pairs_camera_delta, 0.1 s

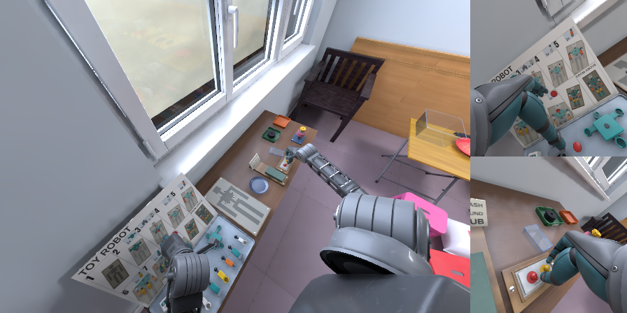R 318 20 949, 0 60 80, -2 -80 60, 11, tips 15 29 125, 15 66 125, 7 44 74, -10 40 66. L -178 322 550, 0 60 80, 82 46 -34, 96, tips 15 12 123, 21 -106 124, 4 -106 125, -13 -107 122. Base. Camera 812, 0 -60 -80

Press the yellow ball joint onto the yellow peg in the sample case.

R: position x=+0 y=+0 z=-1 grip=-7 thumb thumb_x=+0 thumb_y=+6 thumb_z=+0 index index_x=+0 index_y=-3 index_z=+1 middle middle_x=+0 middle_y=+0 middle_z=+0 ring ring_x=+0 ring_y=+0 ring_z=+0 | L: position x=+0 y=+0 z=+0
